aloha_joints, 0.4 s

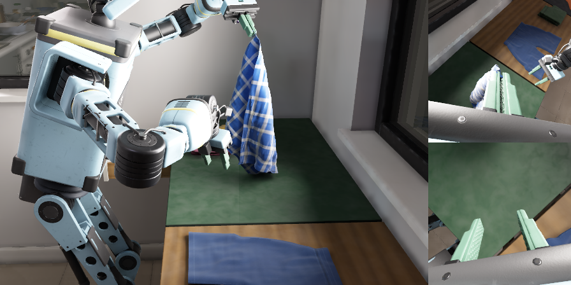R joints 83 60 -75 133 72 -70 14, 388 -173 970, 22 36 -91, 85 -53 0, 50. L joints 119 41 -67 100 106 -68 0, 507 76 1302, 33 -69 -64, -91 -42 0, 2. Torso joints 475. Base. Camera 328 -1394 1533, 4 92 -38, 100 -4 0
[2.084, 0.714, -1.176, 1.738, 1.853, -1.185, -0.006, 0.02, 1.452, 1.053, -1.303, 2.324, 1.256, -1.216, 0.244, 0.46, 0.475, 0.000, 0.000, 0.000]

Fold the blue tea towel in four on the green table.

[2.084, 0.714, -1.176, 1.738, 1.853, -1.185, -0.006, 0.05, 1.452, 1.053, -1.303, 2.324, 1.256, -1.216, 0.244, 0.46, 0.475, 0.000, 0.000, 0.000]
